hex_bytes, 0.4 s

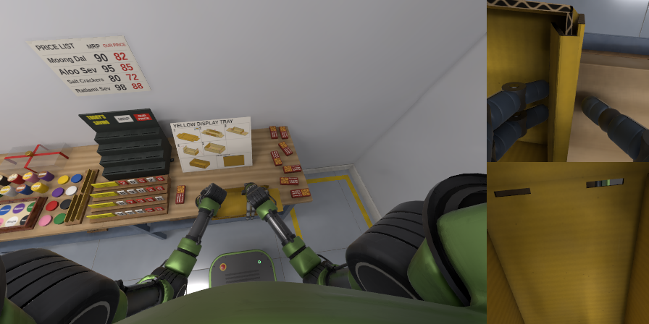R 22 908 320, -14 99 -2, 11 0 -99, 126, tips 0 -92 134, 12 89 136, -12 91 135. L -167 922 297, 8 99 14, -99 10 -10, 26, tips 0 20 145, 12 -23 146, -12 -23 146. Base. Camera 945, 0 85 53, 100 0 0

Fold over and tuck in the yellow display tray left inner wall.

8008008008008008000008007FE8108008008008008008007C57E064E80E89B7EFC56800800800800800800800800800800800800
